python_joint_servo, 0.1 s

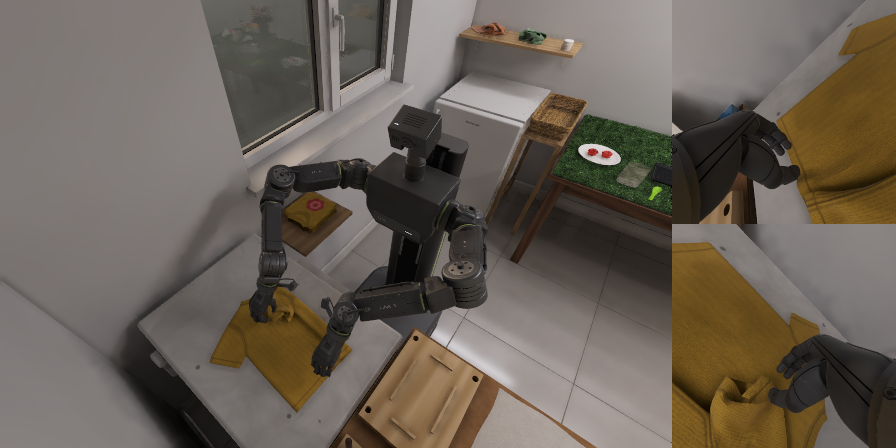R joints 108 30 -118 81 -94 56 -125, 629 -148 892, -17 0 -99, 99 0 -17, 22, tips 13 23 104, 18 58 105, 3 58 106, -11 59 102, -23 61 92. L joints 110 24 -121 86 74 -53 73, 637 90 907, 0 0 -100, -100 -1 0, 22, tips 13 -22 104, 18 -57 105, 4 -57 105, -11 -57 102, -23 -59 91. Torso joints 625. Base. Camera 876 364 1843, -52 -45 -72, -63 77 -3
right.servo_j([1.878, 0.519, -2.066, 1.416, -1.645, 0.977, -2.189])
right.gripper.move(0.022)
right.move_thumb(0.013, 0.023, 0.104)
right.move_index(0.018, 0.058, 0.105)
right.move_middle(0.003, 0.058, 0.106)
right.move_ring(-0.011, 0.059, 0.102)
right.move_little(-0.023, 0.061, 0.092)
left.servo_j([1.925, 0.412, -2.107, 1.498, 1.285, -0.920, 1.266])
left.gripper.move(0.022)
left.move_thumb(0.013, -0.022, 0.104)
left.move_index(0.018, -0.057, 0.105)
left.move_middle(0.004, -0.057, 0.105)
left.move_ring(-0.011, -0.057, 0.102)
left.move_little(-0.023, -0.059, 0.091)
torso.move(0.625)
base.move(0.000, 0.000, 0.000)

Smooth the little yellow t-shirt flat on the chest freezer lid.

right.servo_j([1.860, 0.517, -2.078, 1.434, -1.675, 0.958, -2.154])
right.gripper.move(0.026)
right.move_thumb(0.013, 0.020, 0.104)
right.move_middle(0.003, 0.058, 0.105)
left.gripper.move(0.023)
left.move_little(-0.024, -0.058, 0.092)
